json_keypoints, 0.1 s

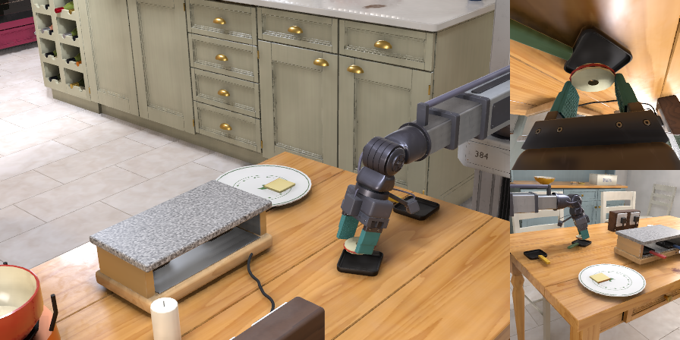R 671 -47 816, 32 -12 -94, 36 93 0, 59. Base. Camera 1756 731 1568, -66 -64 -41, -68 73 -4
{"arm": {"points": [632.6, -32.5, 928.7, 656.7, -84.3, 816.0, 685.2, -10.3, 816.0]}, "base": [0.0, 0.0, 0.000]}

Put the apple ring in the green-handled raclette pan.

{"arm": {"points": [636.2, -25.2, 929.5, 661.8, -73.5, 816.5, 687.4, -4.5, 816.7]}}
